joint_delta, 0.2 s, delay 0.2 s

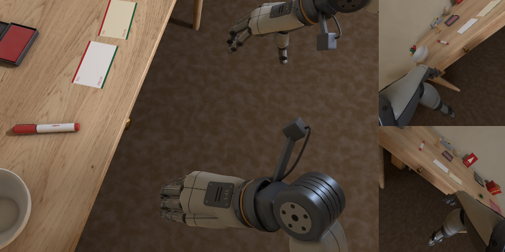R joints -48 41 33 121 51 -50 -1, 290 -374 185, 0 0 -100, 100 0 0, 96, tips 15 -12 123, 21 106 124, 4 106 125, -13 107 122, -28 104 102. L joints 3 3 -53 122 -25 -97 46, 323 -25 205, 0 0 -100, -100 0 0, 96, tips 15 12 123, 21 -106 124, 4 -106 125, -13 -107 122, -28 -104 102. Torso joints 607. Camera 343 90 738, 7 -41 -91, -96 -27 5

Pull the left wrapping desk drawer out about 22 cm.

R500499499500499501500500 L500500499500500500501500 T456
